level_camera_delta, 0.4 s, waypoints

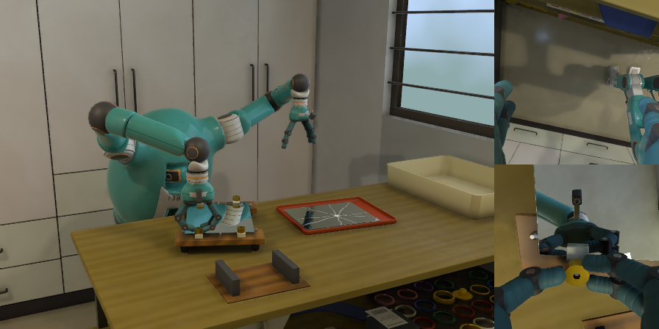R -137 576 1446, 0 100 -1, 98 0 18, 16, tips 0 -19 130, 12 13 130, -12 16 131. L 203 469 2120, 0 100 1, -79 0 -61, 126, tips 0 75 145, 12 -74 147, -12 -74 147. Base. Camera 640, 0 26 97, 100 0 0

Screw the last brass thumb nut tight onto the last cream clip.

R500500499500501500514t500492500i500511500m500507500 L500500500 B500500500
